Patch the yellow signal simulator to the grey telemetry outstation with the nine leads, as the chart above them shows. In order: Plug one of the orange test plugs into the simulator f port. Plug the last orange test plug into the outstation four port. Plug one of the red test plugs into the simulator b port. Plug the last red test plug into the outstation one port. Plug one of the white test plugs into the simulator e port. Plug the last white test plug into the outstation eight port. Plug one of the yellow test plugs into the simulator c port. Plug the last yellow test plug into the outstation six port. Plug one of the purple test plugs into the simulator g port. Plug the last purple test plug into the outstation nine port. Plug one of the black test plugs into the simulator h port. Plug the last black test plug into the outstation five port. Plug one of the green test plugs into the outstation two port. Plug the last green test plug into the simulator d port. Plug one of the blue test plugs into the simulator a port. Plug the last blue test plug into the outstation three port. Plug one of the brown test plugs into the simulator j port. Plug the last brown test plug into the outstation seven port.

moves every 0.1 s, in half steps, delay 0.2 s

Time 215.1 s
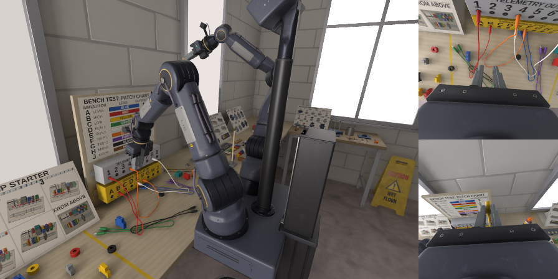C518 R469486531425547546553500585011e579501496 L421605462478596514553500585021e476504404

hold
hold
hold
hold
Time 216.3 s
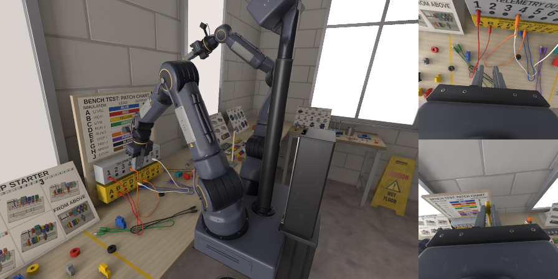C518 R469487531425547546553500585011e579501496 L421605462478596514553500585021e476504404

hold
hold
hold
hold
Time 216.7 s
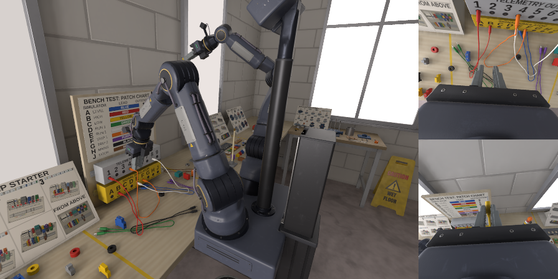C518 R469487531425547546553500585011e579501496 L421605462478596514553500585021e476504404

hold
hold
hold
hold
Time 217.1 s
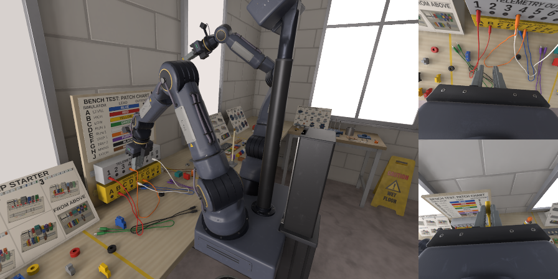C518 R469487531425547546553500585011e579501496 L421605462478596514553500585021e476504404

hold
hold
hold
hold
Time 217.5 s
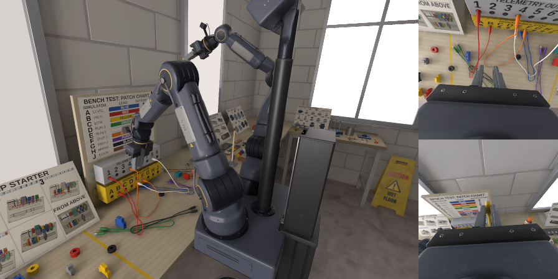C518 R469487531425547546553500585011e579501496 L421605462478596514553500585021e476504404

hold
hold
hold
hold
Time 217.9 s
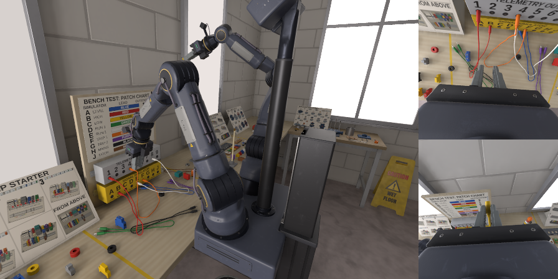C518 R469487531425547546553500585011e579501496 L421605462478596514553500585021e476504404

hold
hold
hold
hold
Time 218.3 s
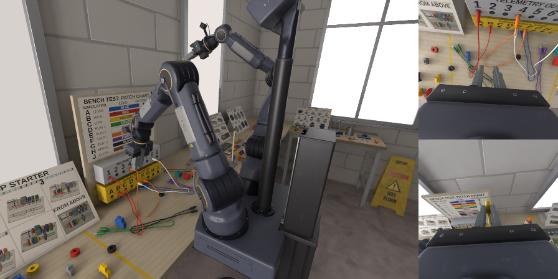C518 R469487531425547546553500585011e579501496 L421605462478596514553500585021e476504404

hold
hold
hold
hold
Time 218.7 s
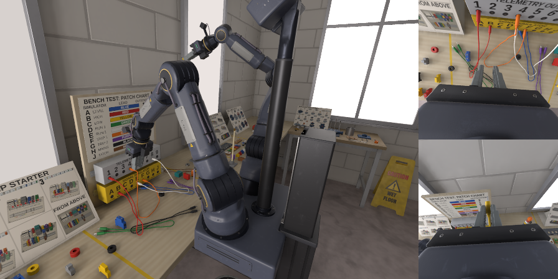C518 R469487531425547546553500585011e579501496 L421605462478596514553500585021e476504404

hold
hold
R488498467500502500500
R476500439500504500500
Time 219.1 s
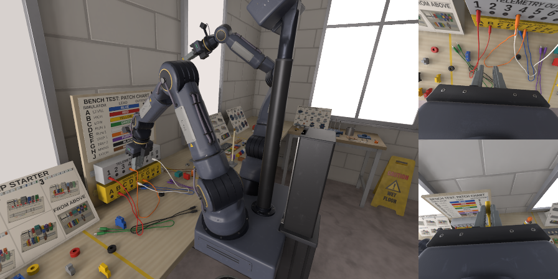C518 R469486530425547547553500585011e579501496 L421605462478596514553500585021e476504404

R470500425500504500500
R472498425500504502500
R475498429500504502500
R475498429500504500500e471486459
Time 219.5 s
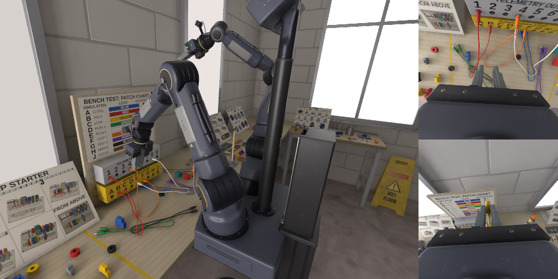C518 R463487517426547549555500583011e574499492 L421605462478597514553500585021e476504404

R473498429500504500500
R473498429500504500500
R473498431500504500500
R475498431500504500500
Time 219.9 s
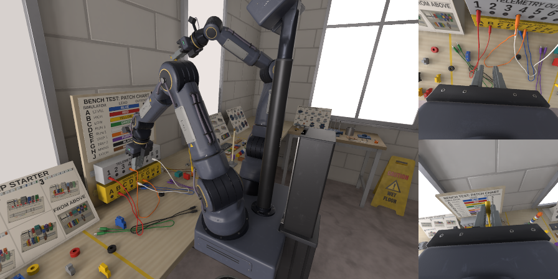C518 R456487499428547552558500581011e567496482 L421605462478596514553500585021e476504404

R475498431500504500500
R473498429500504500500
R473500429500504500500
R475504435500504502500
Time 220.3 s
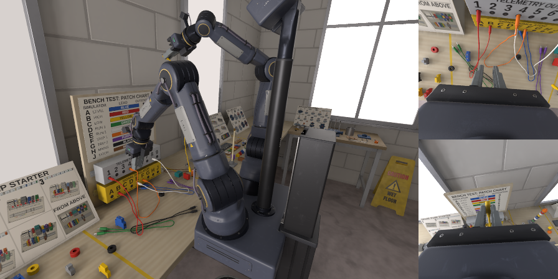C518 R450486486430547553561500579011e559495472 L421605462478596514553500585021e476504404

R487524461
R498548486500502500500
R506574503
R509592511500502500500
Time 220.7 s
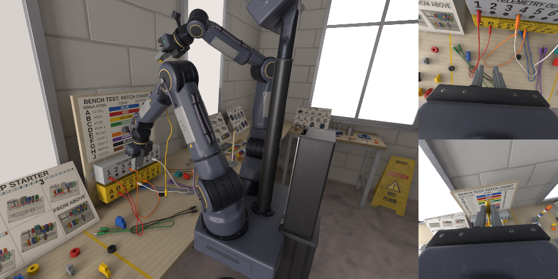C518 R446494477431547556563500578011e556495467 L421605462478596514553500585021e476504404

R522592531500510498500
R537580552497518496500
R550558572496524497500
R559540585496528497500
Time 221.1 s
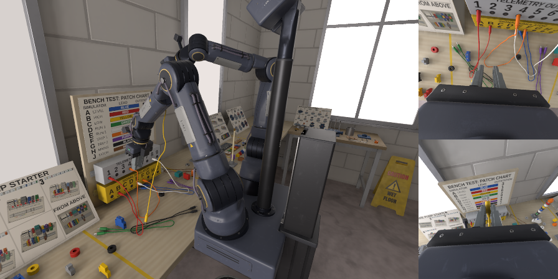C518 R451512484436548560568500573011e562495473 L421605462478597514553500585021e476504404

R562532587495530495500
R562534589495532495500
R557540583496530497500
R557546583496528499500
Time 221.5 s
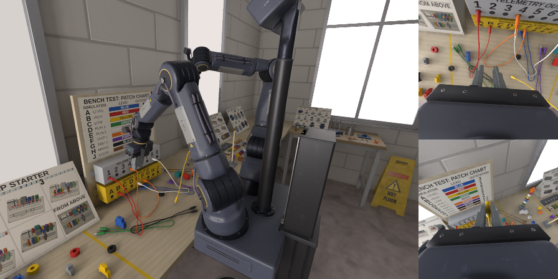C518 R463520503452552570582500557011e567496481 L421605462478596514553500585021e476504404

R557550579496526499500
R556556577496526499500
R554558574498526498500
R552558574498526498500
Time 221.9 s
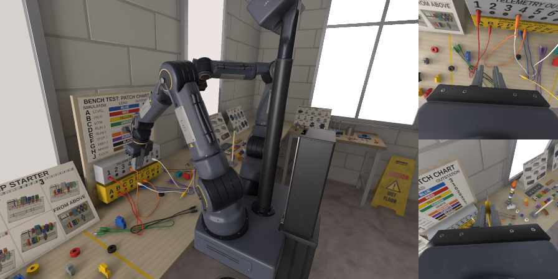C518 R475532521467555577592501539011e572498488 L421605462478596514553500585021e476504404

R552558572496524499500
R552558572496524499500
R551562568494522499500
R549568564492522499500
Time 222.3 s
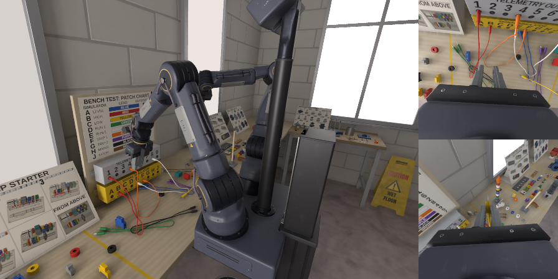C518 R488547540485557580598500518011e574499491 L421605462478596514553500585021e476504404

R546572563492520499500e482492482
R544572559492518499500e470490474
R544572557492518499500e458490473
R542574557490518501500
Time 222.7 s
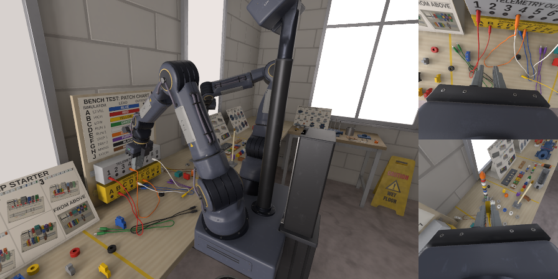C518 R498563554498563578600500503011e570498488 L421605462478596514553500585021e476504404

R541580555490518501500
R539584549490516501500
R532586542492512501500
R529590539492510501500
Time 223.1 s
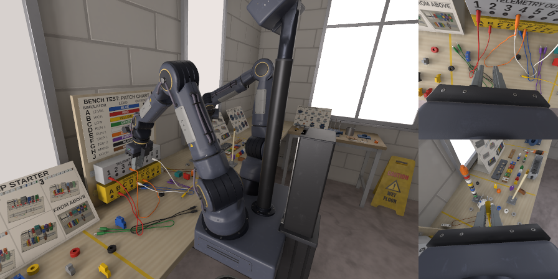C518 R506582566508568573599500490011e555497484 L421605462478596514553500585021e476504404

R527590535492508501500
R524588533492508501500
R520576528492506503500
R519562524494506503500
